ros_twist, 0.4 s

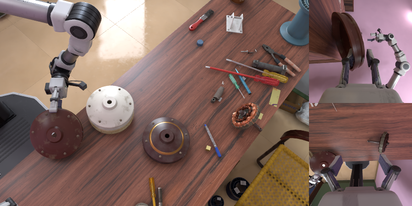R 661 -97 239, 0 0 -100, 0 -100 0, 96. L 440 215 104, 72 -69 13, -9 9 99, 34. Camera 949 106 1006, -27 38 -89, 74 67 6

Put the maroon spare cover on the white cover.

right_twist: {linear: {x: 0.000, y: 0.001, z: 0.000}, angular: {x: 0.00, y: 0.00, z: 0.00}}
right_gripper: {position: 0.096}
left_twist: {linear: {x: 0.057, y: -0.054, z: 0.078}, angular: {x: -0.09, y: -0.10, z: 0.00}}
left_gripper: {position: 0.028}
